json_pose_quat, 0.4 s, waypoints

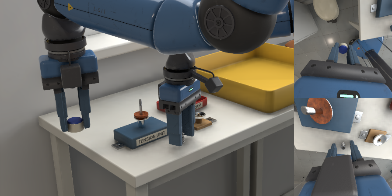R 479 -56 20, 0 0 -100, 0 -100 0, 44. L 563 182 130, 0 0 -100, -67 -74 0, 28. Base. Camera 0 780 472, 52 -78 -35, -84 -54 -5
{"right": {"position": [0.479, -0.056, 0.020], "rotation": [0.000, -1.000, 0.000, 0.000], "gripper": 0.044}, "left": {"position": [0.563, 0.182, 0.130], "rotation": [0.000, 0.933, -0.361, -0.001], "gripper": 0.028}, "base": [0.000, 0.000, 0.000]}

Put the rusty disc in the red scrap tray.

{"right": {"position": [0.490, -0.054, 0.096]}, "left": {"rotation": [-0.001, 0.932, -0.361, -0.001], "gripper": 0.000}}
